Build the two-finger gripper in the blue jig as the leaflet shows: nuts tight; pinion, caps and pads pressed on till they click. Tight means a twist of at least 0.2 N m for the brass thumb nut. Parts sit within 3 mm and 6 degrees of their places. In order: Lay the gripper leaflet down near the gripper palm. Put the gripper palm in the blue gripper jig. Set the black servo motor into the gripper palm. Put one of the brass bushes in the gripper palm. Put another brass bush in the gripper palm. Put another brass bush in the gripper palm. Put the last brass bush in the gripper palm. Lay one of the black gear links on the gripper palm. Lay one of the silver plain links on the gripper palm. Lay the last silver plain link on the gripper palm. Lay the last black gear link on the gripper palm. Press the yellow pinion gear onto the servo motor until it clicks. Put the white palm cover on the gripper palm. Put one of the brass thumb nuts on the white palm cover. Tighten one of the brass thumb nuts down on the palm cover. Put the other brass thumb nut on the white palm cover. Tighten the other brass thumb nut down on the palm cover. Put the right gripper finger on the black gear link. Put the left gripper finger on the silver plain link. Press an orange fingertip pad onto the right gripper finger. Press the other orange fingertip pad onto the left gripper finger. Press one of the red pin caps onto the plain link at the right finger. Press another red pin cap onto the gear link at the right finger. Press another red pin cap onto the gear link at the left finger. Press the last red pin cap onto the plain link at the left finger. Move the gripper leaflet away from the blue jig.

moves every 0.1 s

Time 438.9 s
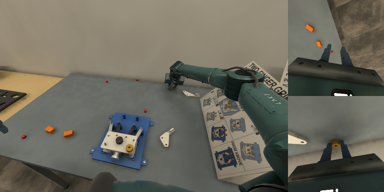C541 R551623415510587549402499521028e577557323 L389586298500600500430500428031e369542227 E483540

hold
hold
hold
R500498500
R500490500
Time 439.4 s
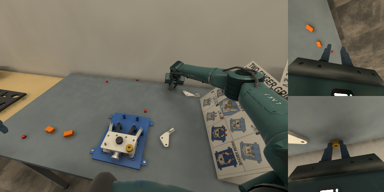C541 R551623415510587549402500521024e577556323 L389586298500600500430500428031e369542227 E483540

R500478500
R500462500
R498452498
R491455489
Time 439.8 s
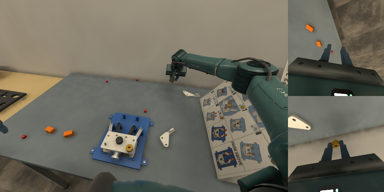C541 R550606414510587549402499521024e580550323 L389586298500600500430500428031e369542227 E483540

R482466477
R472480465
R465492456
R462499452
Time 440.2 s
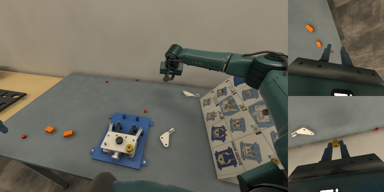C541 R538599398510587549402500520024e586544321 L389586298500600500430500428031e369542227 E483540

R463500452
R462501451e495494502
R461501451499500500500
R460501450
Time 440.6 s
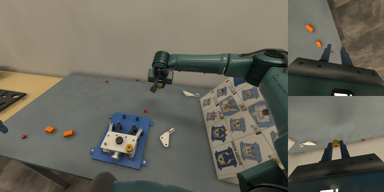C541 R522599377510587549402500520024e585542321 L389586298500600500430500428031e369542227 E483540

R461502451
R462501451
R462501452
R462501452
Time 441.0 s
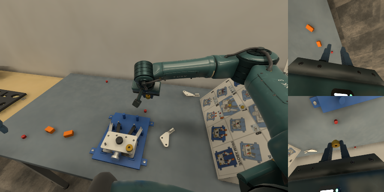C541 R506599357511587548402500521024e576542324 L389586298500600500430500428031e369542227 E483540

R462501452
R462500451
R462500452
R462500452
